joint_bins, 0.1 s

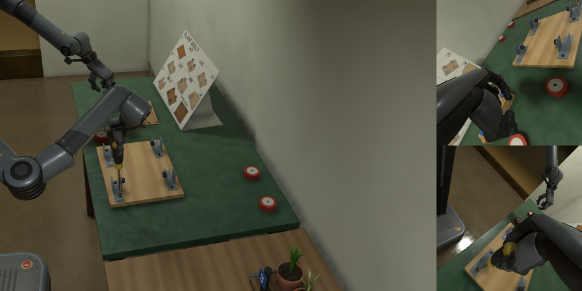R joints 52 54 -33 100 108 -93 -58, 532 -143 1045, 0 -2 -100, -35 94 -2, 24, tips 21 27 126, 25 67 126, 6 67 122, -14 43 56. L joints 30 107 -54 123 93 -24 -2, 495 373 945, 1 1 -100, -86 50 0, 8, tips 17 -29 107, 25 -64 109, 6 -44 75, -13 -40 67. Torso joints 685. Base. Camera 485 -1478 2022, 22 78 -58, 97 -20 9

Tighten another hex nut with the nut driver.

127 128 128 128 128 128 128 23 128 128 128 128 128 128 128 128 128 128 128 128 128 128 128 128 128 128 128 22 128 128 128 128 128 128 128 128 128 128 128 128 128 128 128 128
